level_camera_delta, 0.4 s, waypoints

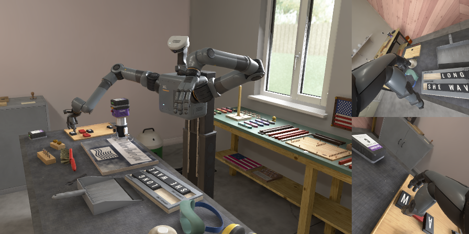R -705 627 1961, -1 100 2, -61 -2 79, 54, tips 16 11 124, 27 82 124, 6 82 125, -13 40 66. L 34 300 1236, 0 100 -1, 38 1 93, 96, tips 17 13 122, 29 -106 123, 6 -107 125, -18 -107 121. Base. Camera 674, 0 27 96, 100 -1 0

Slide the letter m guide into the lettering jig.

R500522500500500500501t500500500i500499500m500499500r500500500 L500500500 B500500500
